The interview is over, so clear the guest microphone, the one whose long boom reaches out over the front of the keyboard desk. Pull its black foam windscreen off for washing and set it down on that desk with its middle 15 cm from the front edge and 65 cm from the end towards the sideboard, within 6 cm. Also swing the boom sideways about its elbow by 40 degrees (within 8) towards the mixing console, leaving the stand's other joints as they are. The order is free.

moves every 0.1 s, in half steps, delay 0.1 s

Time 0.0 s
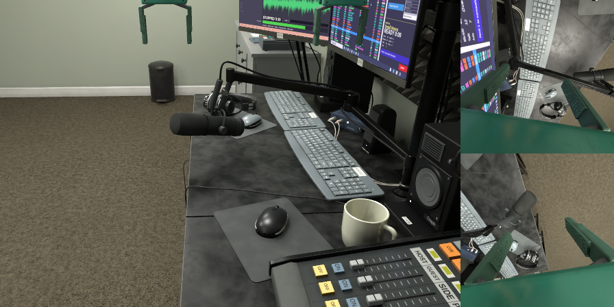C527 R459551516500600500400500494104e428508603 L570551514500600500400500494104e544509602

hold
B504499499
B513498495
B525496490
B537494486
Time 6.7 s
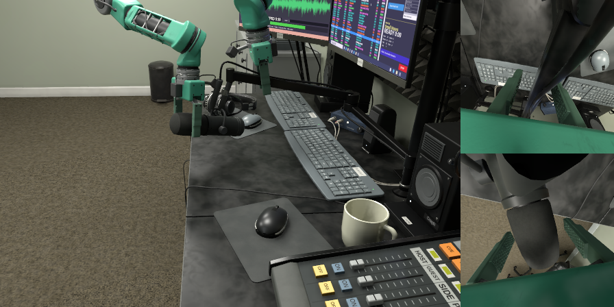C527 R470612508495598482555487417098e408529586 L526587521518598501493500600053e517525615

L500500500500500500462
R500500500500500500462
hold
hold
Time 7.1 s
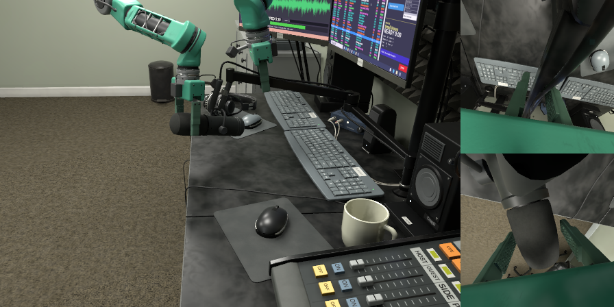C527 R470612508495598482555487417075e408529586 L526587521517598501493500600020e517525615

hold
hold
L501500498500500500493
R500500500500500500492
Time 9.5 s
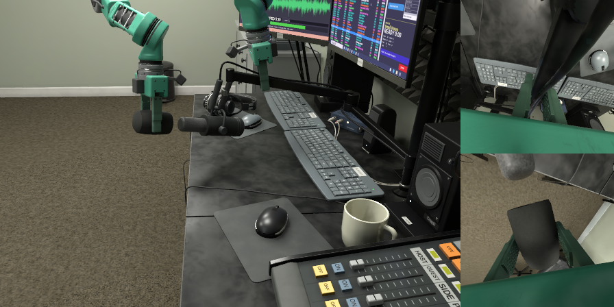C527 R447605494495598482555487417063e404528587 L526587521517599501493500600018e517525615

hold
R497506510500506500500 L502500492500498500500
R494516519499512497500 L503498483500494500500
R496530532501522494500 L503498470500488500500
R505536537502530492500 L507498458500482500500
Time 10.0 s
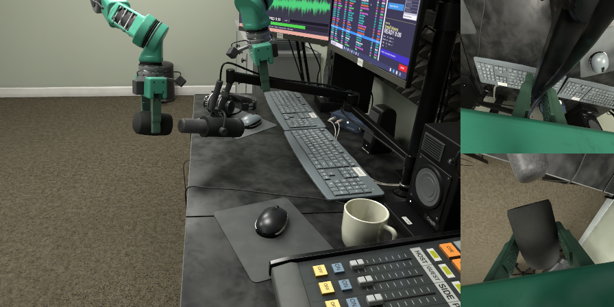C527 R447609499496598483544486411063e402528589 L526587517517598503486500599018e517526611

R526536535500534491500 L510500444500476500500
R551532531501536489500 L515500435500472500500
R576530524501538489500 L520500431500470500500
R592524515501538489500 L523500433500470500500
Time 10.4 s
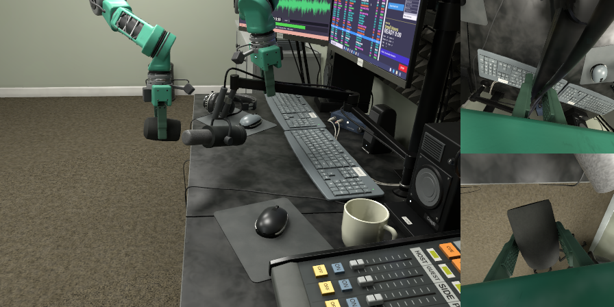C527 R458616505498599484518484403063e403530589 L529587504516598506466500594018e516531596

R601520512501538489500 L530500434500470500500
R602520513502538488500 L532500433500468500500
R602520513502536488500 L537500438500470500500
R601520512501536489500 L536500444500472500500
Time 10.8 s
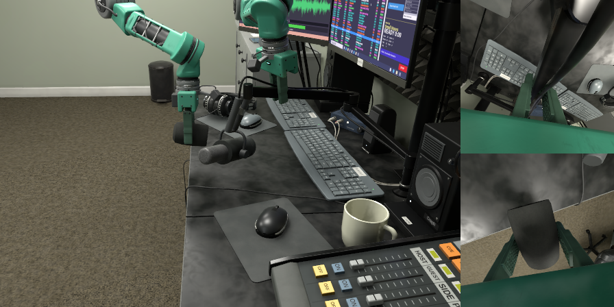C527 R477620508501599485494485401063e412531582 L535587492515598510447500585018e516533580

R601520512501538489500 L535500453498476499500
R601520512501538489500 L530500462500480500500
R602522513502538488500 L523500474500486500500
R596526512501536489500 L516500484500492500500
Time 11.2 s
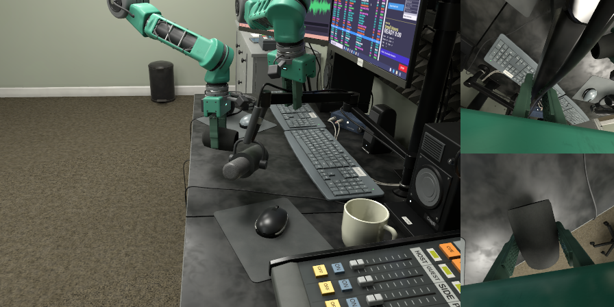C527 R498624510504599485466487407063e425529574 L541587484513598512434500575018e518532569

R572538510502526492500 L508500493
R543548505501516494500
R517544503
R504532500 L502500501499502502500
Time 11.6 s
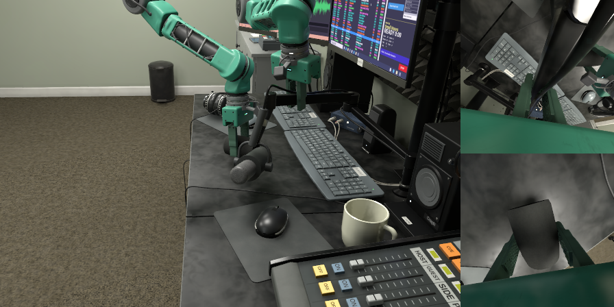C527 R508633512505599486453490412063e437525568 L542587483513598512432500574018e518532568

hold
hold
R501500498
hold
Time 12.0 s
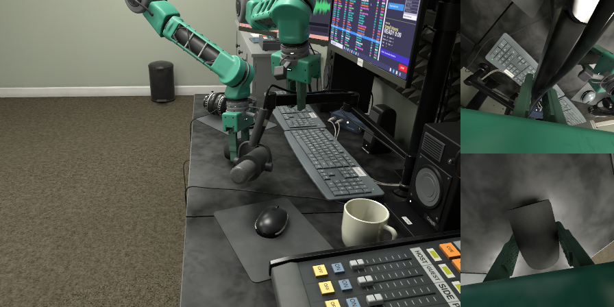C527 R508635512506599486454490412063e437525568 L542587483513598512432500574018e518532568

hold
R502500501500500500531 L502500501500502500530
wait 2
R500500500
hold
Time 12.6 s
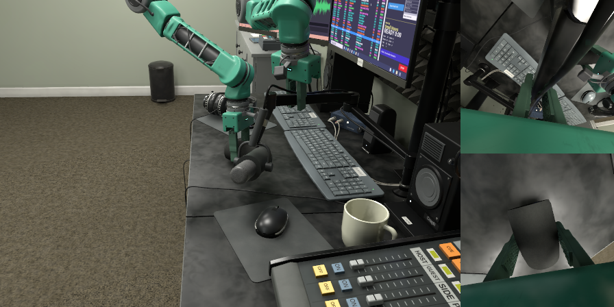C527 R508635512506599486454490412071e437525568 L542587483513598512432500574020e518532568

hold
hold
hold
hold
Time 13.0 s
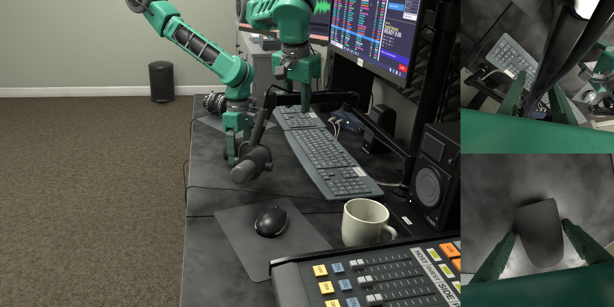C527 R508635512506599486454490412094e437525568 L542587483513598512433500574048e518532568

hold
R500494500 L498492499
R500482500 L498480499
R499460502 L497456496
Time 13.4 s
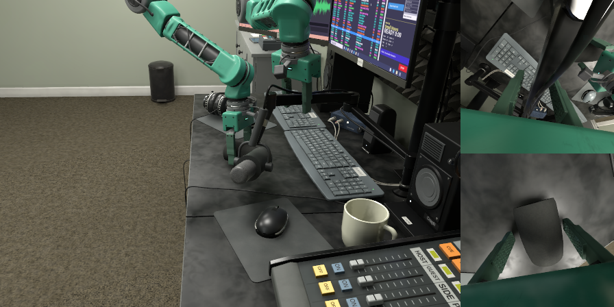C527 R508633512506599485454490412094e436525568 L542585483513598512433500574048e518532568

R494438506e469506524 L496432495e501494494
R482422508 L494412494
R464414507 L496398495
R447422509 L497396498
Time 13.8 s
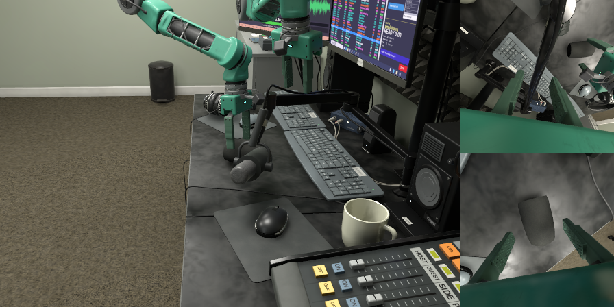C527 R505618513506599485454490412094e427528575 L541568482513599511433500574048e519528565

R440434510 L498404499
R445450508 L500420500
R459466504 L500442500
R476480503 L502468501
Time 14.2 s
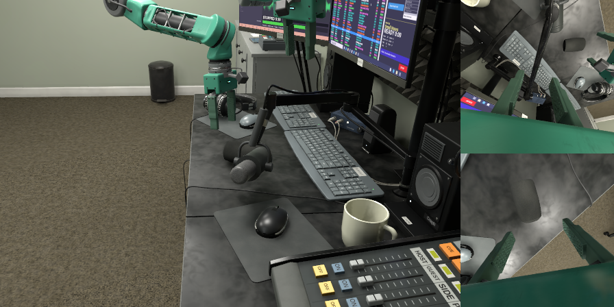C527 R494607515506599485453490412094e416529581 L541551482513599511433500574048e519517564

L500488500
hold
L500500500
hold
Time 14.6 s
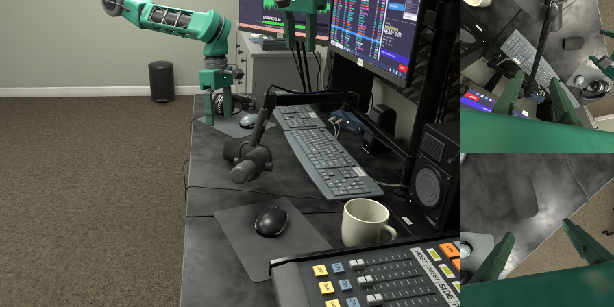C527 R493606515506599486454490412094e415529582 L541549482513598512433500574048e519515564

hold
hold
hold
hold
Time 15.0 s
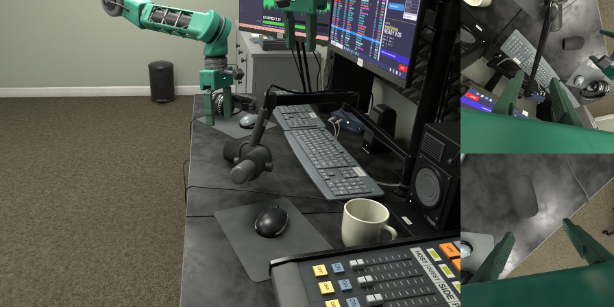C527 R493606515506599486454490412094e415529582 L541549482513598512433500574048e519515564

hold
